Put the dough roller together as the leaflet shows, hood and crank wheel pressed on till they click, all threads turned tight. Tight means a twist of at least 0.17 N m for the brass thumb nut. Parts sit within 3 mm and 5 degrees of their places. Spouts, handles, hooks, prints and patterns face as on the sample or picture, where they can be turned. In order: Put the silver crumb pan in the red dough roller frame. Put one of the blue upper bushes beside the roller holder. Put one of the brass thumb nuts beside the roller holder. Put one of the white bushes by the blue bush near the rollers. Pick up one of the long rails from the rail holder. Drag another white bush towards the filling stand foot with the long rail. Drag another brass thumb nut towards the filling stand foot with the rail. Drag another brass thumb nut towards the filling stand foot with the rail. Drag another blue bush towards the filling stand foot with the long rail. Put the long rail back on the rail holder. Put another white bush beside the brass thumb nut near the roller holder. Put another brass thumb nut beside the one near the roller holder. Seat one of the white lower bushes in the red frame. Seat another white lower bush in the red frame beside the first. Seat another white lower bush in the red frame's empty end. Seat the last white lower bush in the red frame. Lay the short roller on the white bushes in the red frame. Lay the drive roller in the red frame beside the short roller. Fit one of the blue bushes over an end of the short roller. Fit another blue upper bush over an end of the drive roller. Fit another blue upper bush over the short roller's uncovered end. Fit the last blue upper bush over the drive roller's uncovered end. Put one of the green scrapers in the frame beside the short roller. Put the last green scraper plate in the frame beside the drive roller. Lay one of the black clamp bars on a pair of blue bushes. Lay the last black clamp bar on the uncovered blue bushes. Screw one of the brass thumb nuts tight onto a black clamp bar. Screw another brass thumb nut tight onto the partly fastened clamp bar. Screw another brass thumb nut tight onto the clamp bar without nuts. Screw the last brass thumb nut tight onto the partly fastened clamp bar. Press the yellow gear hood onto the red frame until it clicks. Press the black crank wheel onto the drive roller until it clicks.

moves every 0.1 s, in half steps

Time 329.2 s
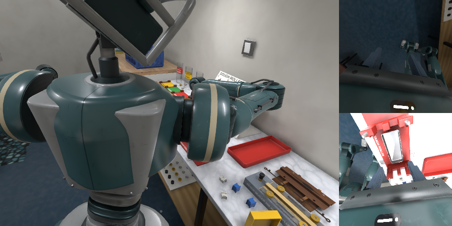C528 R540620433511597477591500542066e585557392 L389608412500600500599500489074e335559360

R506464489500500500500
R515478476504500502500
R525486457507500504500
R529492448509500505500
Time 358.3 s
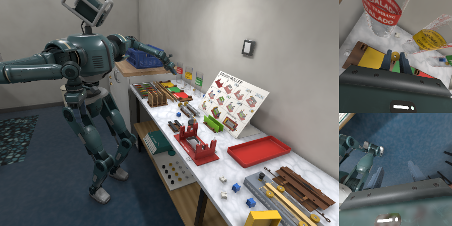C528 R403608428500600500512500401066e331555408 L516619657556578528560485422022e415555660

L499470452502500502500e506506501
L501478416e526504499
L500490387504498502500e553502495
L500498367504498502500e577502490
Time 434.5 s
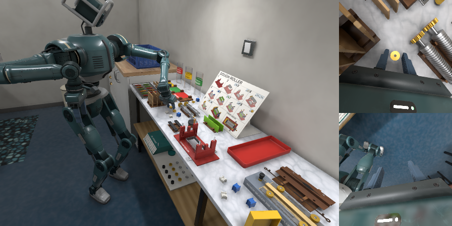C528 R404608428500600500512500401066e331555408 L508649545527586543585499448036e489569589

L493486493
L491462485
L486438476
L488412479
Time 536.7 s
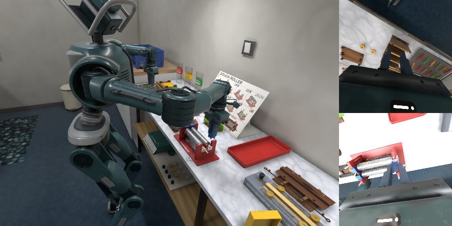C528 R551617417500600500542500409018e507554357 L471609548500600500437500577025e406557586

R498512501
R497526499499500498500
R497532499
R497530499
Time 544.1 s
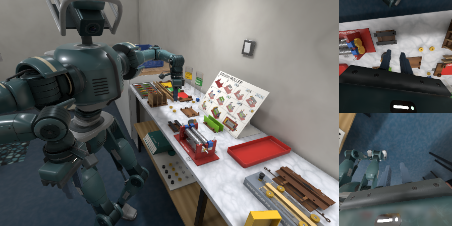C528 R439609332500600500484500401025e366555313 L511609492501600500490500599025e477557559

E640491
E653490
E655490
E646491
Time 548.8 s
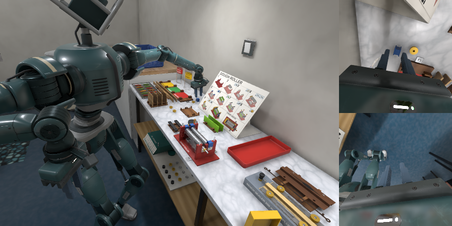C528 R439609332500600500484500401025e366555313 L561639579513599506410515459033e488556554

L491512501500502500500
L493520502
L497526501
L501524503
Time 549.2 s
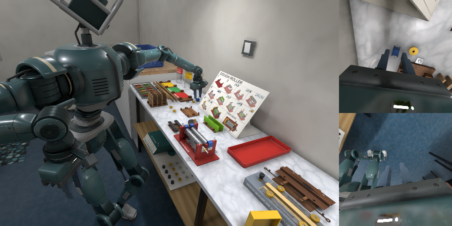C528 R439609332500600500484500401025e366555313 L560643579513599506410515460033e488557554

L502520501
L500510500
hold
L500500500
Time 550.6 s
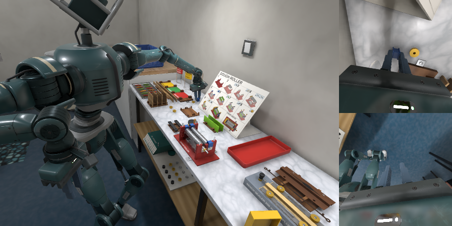C528 R439609332500600500484500401025e366555313 L560646579513599506409515460018e490557552

L499476497
L489464488
L473458479
L454456466e420512539
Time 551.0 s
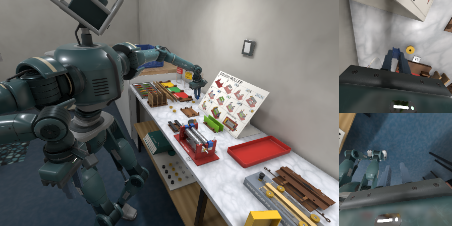C528 R439609332500600500484500401025e367555313 L557639577513599506409515461018e482558557

L437458456e406510536
L424454456499500502500e404510529
L423446460e405514521
L442440470
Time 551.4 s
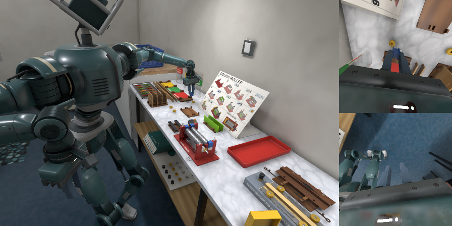C528 R439609332500600500484500401025e367555313 L543629568514599506409515460018e462560563

L466442482
L485450489
L496458486499502502500
L500460462499512502500
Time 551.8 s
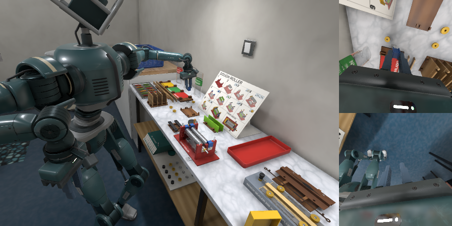C528 R439609332500600500484500401025e367555313 L538618565513599506409514461018e456560564

L502462431501522503500
L505474396503530503500e520498498
L504490375503536505500e535500495
L505498365503540505500
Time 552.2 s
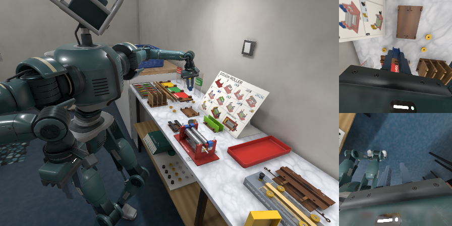C528 R439609332500600500484500401025e367555313 L539612545512599505403513480018e461559563

L504502362502542507500
L503502360500542506500
L503500360501540504500
L504500360501540504500
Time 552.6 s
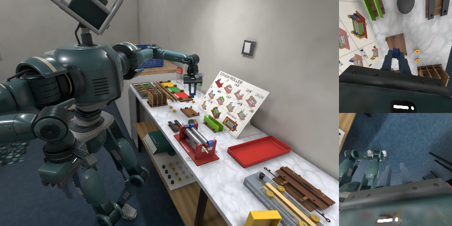C528 R439609332500600500484500401025e367555313 L540612516509599504401509510018e475556560

L504500362501540504500
L504500362501542504500
L504500362501542504500
L502500361501542504500e595482422
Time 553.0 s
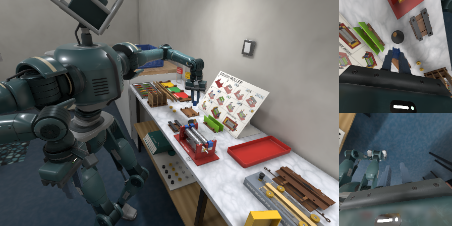C528 R439609332500600500484500401025e367555313 L541612487507600503408505539018e496553548

L503500364501540504500e590476414
L504498362499540504500
L504500362499540504500
L502502361499542504500
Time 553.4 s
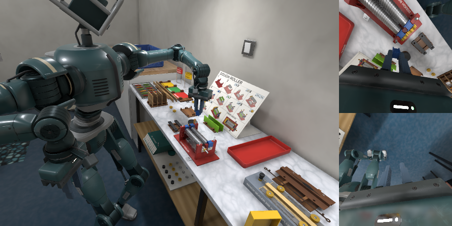C528 R439609332500600500484500401025e367556313 L541612458504600501424502564018e514550528

L502500361499542502500
L502500361499542502500
L503500366499538504500
L503508383499534504500
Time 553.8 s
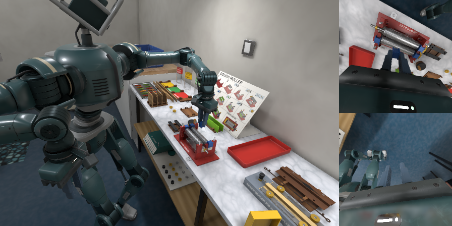C528 R439609332500600500484500401025e367555313 L542612429501600501446500584018e525550501

L502516406499528502500
L503520442498518499500
L501522471498510499500
L503516492
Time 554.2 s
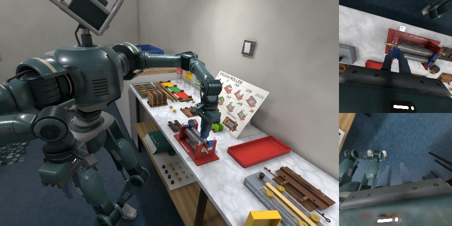C528 R439609332500600500484500401025e367556313 L542616415500600500459500591018e526552488

hold
hold
hold
hold
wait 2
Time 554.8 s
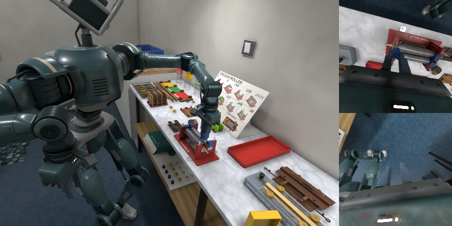C528 R439609332500600500484500401025e367556313 L542617415501600500459500591018e526553488

L502512501505498504500
L504524501509498505500
L503530499509500505500e499506477
L503528499506500502500
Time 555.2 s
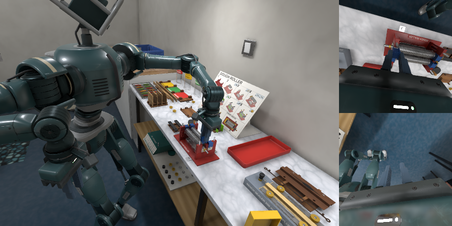C528 R439609332500600500484500401025e366555313 L543622415497600505459494591018e526554484

L502522501
L500518500
L500510500
hold
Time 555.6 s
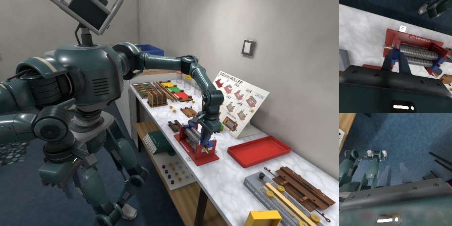C528 R439609332500600500484500401025e366555313 L543625415498600506458494591018e526556483

hold
L500510500
L500520500
L500524500
L500520500
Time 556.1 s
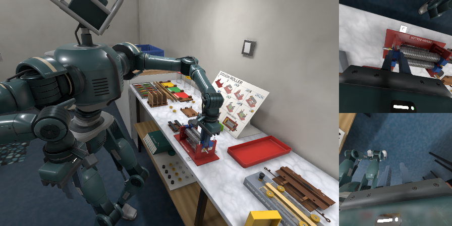C528 R439609332500600500484500401025e366555313 L543628415497600506458494591018e526557483

hold
L500504500
hold
hold
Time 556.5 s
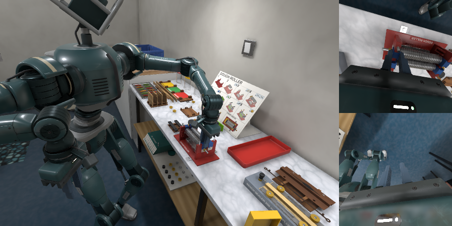C528 R439609332500600500484500401025e366555313 L543629415498600506458494591018e526558483

L500500500500500500510
L500500500500500500507
hold
hold
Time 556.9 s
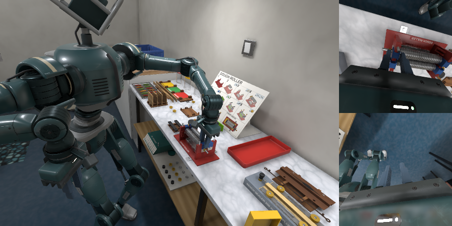C528 R439609332500600500484500401025e366555313 L543630415497600506459494591025e526558483

L500494500
L500482500
L500464500
L500450500
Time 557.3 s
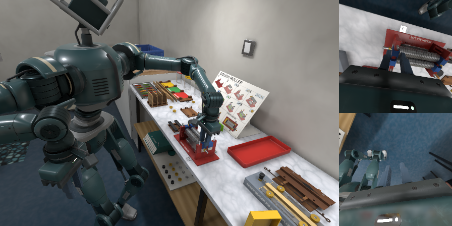C528 R439609332500600500484500401025e366555313 L543626415498600506458494591025e526556483

L501450503500502500500
L503464505500506500500
L509478522499516502509
L520486547499532502500
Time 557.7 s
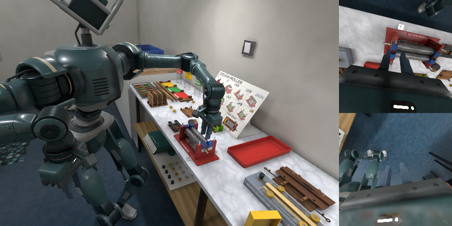C528 R439609332500600500484500401025e366555313 L544618417498600506463494593030e526552486

L534490570497550501500
L540496587496562501500
L544498597496568501500
L545500599497570501500
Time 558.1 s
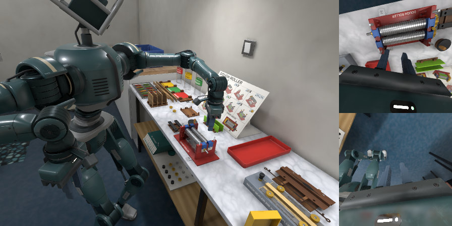C528 R439609332500600500484500401025e366555313 L551616434498600504504496600034e525552501

L547500598497572501500
L546500597497572501500
L545500599498572499500e477494564
L545500599498570499500
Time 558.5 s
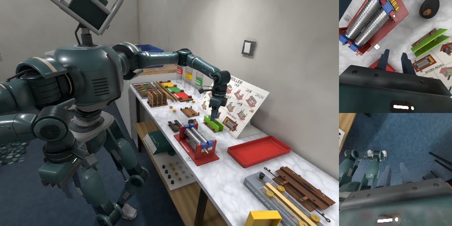C528 R439609332500600500484500401025e366555313 L561616455499600502553498585034e520552516

L544506597498570499500
L542516594498568499500
L537534580498558499500
L528554556498542499500
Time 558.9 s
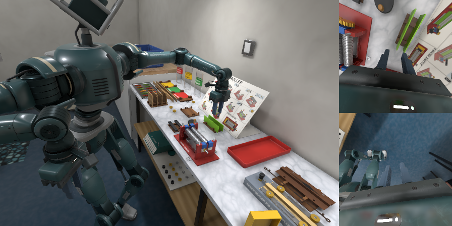C528 R439609333500600500484500401025e366555313 L570620474500600501586500551034e516554525

L515560532500524500500
L504548512500512500500
L501528503
hold
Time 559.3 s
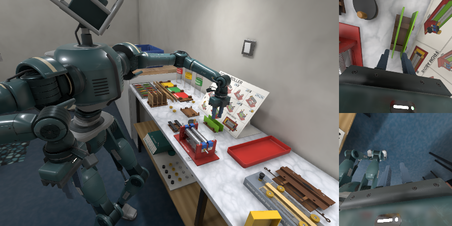C528 R439609332500600500484500401025e366555313 L572630478500600500591500541034e516558525

hold
hold
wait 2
L496506499500500500486
L494514498
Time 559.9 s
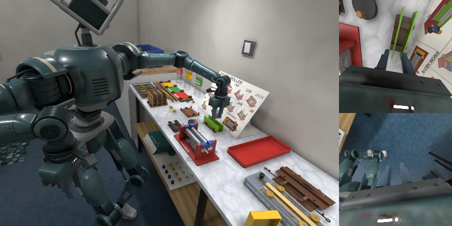C528 R439609332500600500484500401025e366555313 L571630478500600500591500541033e516558525

L492522499
L494526498
L496530499
L498534499
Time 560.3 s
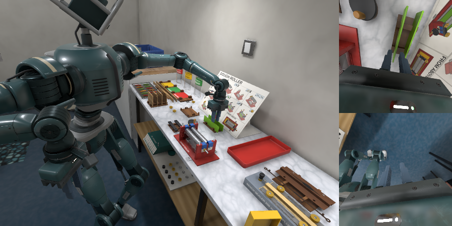C528 R439609332500600500484500401025e366555313 L570636478500600500591500541020e516560525

L498532499
L500524500
L500514500
hold
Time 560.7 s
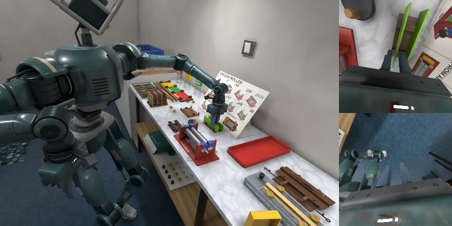C528 R439609332500600500484500401025e366555313 L570641478500600500591500541020e516562524

hold
L500498500500500500480
hold
hold
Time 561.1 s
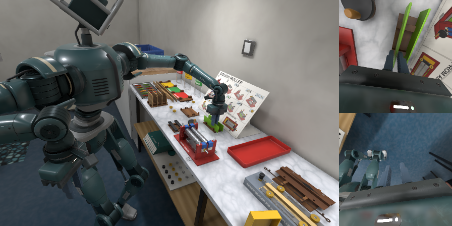C528 R439609332500600500484500401025e366555313 L570641478500600500591500541007e516562524

hold
hold
L498500499
hold
hold
